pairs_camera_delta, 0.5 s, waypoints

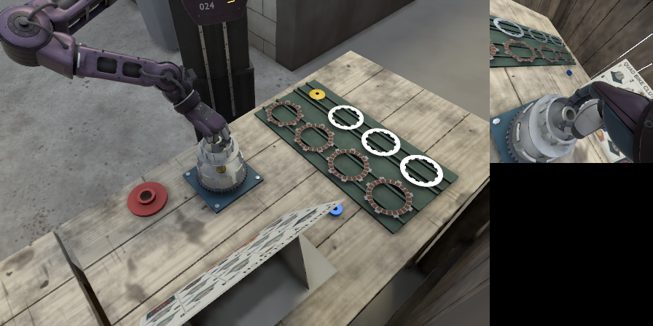R -73 -59 854, 5 62 78, 89 32 -31, 23, tips 15 21 104, 21 56 105, 5 57 105, -8 36 47, -18 35 43. Base. Camera 792, -5 -62 -78

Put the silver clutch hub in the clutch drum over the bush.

position x=+0 y=+4 z=+6 rotation rx=-0.4 ry=+0.3 rz=-0.2 grip=-15 thumb thumb_x=+2 thumb_y=+28 thumb_z=-11 index index_x=-2 index_y=-14 index_z=-5 middle middle_x=-1 middle_y=-14 middle_z=-6 ring ring_x=+0 ring_y=+0 ring_z=+0 little little_x=+0 little_y=-1 little_z=+0 | base forward=+0 left=+0 turn_left=+0.0
